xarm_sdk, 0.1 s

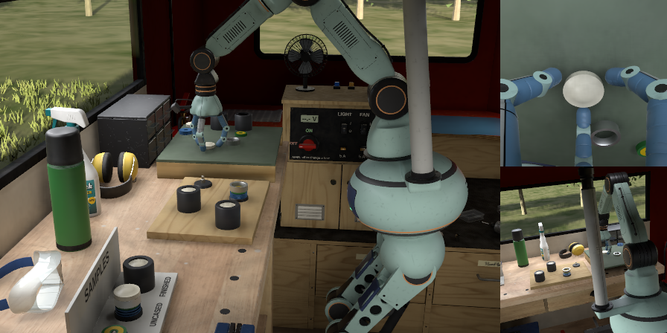R 495 -19 77, 0 0 -100, -16 -99 0, 54, tips 0 -35 146, 30 17 146, -30 17 146. Base. Camera 184 1693 609, 10 -94 -33, -99 -11 0
arm.set_servo_cartesian([494.7, -18.9, 76.9, 179.7, 0.1, -9.3])
arm.set_gripper_position(320)
arm.move_thumb(0.0, -35.0, 146.1)
arm.move_index(30.0, 17.4, 146.2)
arm.move_middle(-30.0, 17.3, 146.3)
base.move(0.0, 0.0, 0.0)

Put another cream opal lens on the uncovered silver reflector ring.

arm.set_servo_cartesian([494.8, -18.8, 77.0, 179.7, 0.1, -9.3])
arm.set_gripper_position(290)
arm.move_thumb(0.0, -31.0, 146.1)
arm.move_index(27.0, 15.4, 146.2)
arm.move_middle(-26.0, 15.3, 146.3)
base.move(-0.1, 0.2, 0.0)
